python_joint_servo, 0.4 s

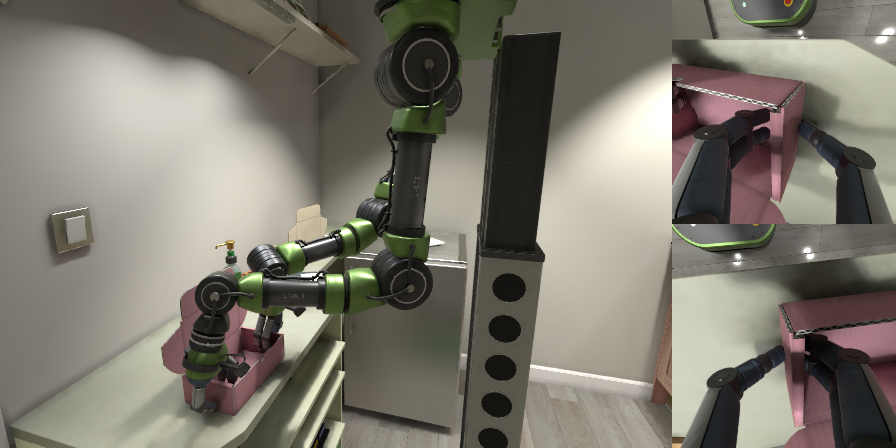R joints -53 24 61 -26 -107 -36, 426 157 28, 15 12 -98, 0 99 12, 2, tips 0 -5 140, 12 15 144, -12 14 147. L joints 27 -4 99 -13 -79 -116, 427 366 32, 12 -36 -92, 6 93 -36, 29, tips 0 24 146, 12 -22 147, -12 -22 146. Torso joints 756. Base. Camera -12 924 540, 31 -92 -23, -95 -31 0
right.servo_j([-0.932, 0.424, 1.060, -0.453, -1.875, -0.633])
right.gripper.move(0.002)
right.move_thumb(0.000, -0.005, 0.140)
right.move_index(0.012, 0.015, 0.144)
right.move_middle(-0.012, 0.014, 0.147)
left.servo_j([0.472, -0.074, 1.730, -0.231, -1.384, -2.022])
left.gripper.move(0.029)
left.move_thumb(0.000, 0.024, 0.146)
left.move_index(0.012, -0.022, 0.147)
left.move_middle(-0.012, -0.022, 0.146)
torso.move(0.756)
base.move(0.000, 0.000, 0.000)

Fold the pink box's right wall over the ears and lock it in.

right.servo_j([-0.930, 0.439, 1.010, -0.443, -1.849, -0.622])
right.gripper.move(0.000)
right.move_thumb(0.000, 0.008, 0.134)
right.move_index(0.012, 0.005, 0.141)
right.move_middle(-0.012, -0.004, 0.140)
left.servo_j([0.472, -0.063, 1.718, -0.239, -1.381, -2.021])
left.gripper.move(0.034)
left.move_thumb(0.000, 0.027, 0.145)
left.move_index(0.012, -0.027, 0.147)
left.move_middle(-0.012, -0.027, 0.146)
torso.move(0.755)
